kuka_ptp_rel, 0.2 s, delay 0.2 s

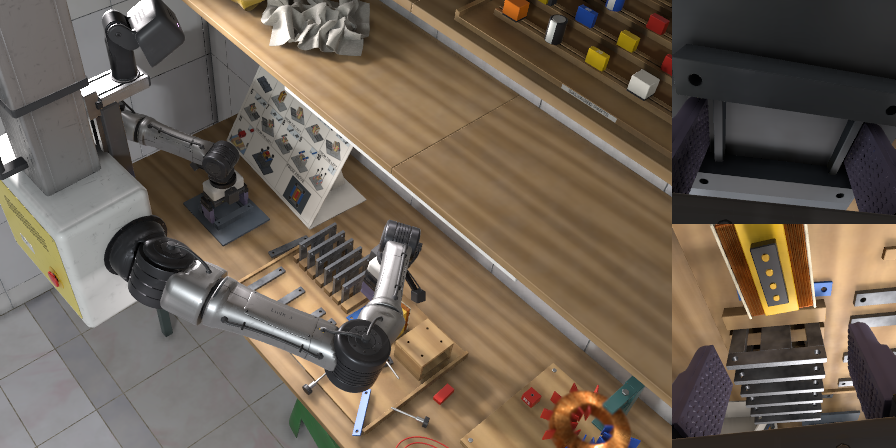R joints 63 63 -75 99 86 -78 122, 498 -365 152, -1 17 -99, -100 -3 0, 80. L joints 48 37 -77 105 55 -85 152, 439 152 24, 0 0 -100, 100 -6 0, 94. Torso joints 387. Base. Camera -344 -1048 1544, 47 47 -74, 73 -68 3

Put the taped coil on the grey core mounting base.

R: PTP_REL {A1 0.00, A2 0.06, A3 0.00, A4 0.01, A5 0.01, A6 -0.02, A7 -0.04}
L: PTP_REL {A1 1.63, A2 0.51, A3 1.57, A4 2.78, A5 2.13, A6 -3.06, A7 1.15}
